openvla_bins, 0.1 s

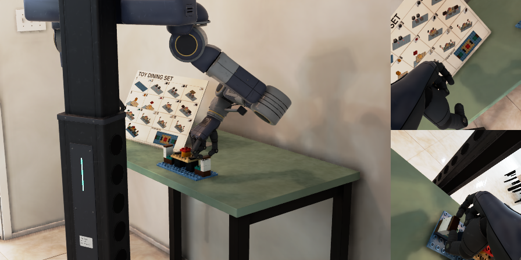R 31 94 2023, 0 95 31, -78 20 -60, 16, tips 17 25 107, 18 67 107, 6 44 66, -10 42 58, -21 41 53. L -326 -42 2330, 1 97 24, -88 12 -45, 25, tips 16 -19 106, 17 -75 108, 6 -43 74, -10 -40 66, -21 -39 60. Base. Camera 1413, -1 -97 -24

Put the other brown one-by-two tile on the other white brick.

129 130 128 128 128 128 2 128 128 128 128 128 128 128 128 128 128 128 128 128 128 128 128 128 128 128 128 128 68 128 128 128 128 128 128 128 128 128 128 128 128 128 128 128 128 128 128
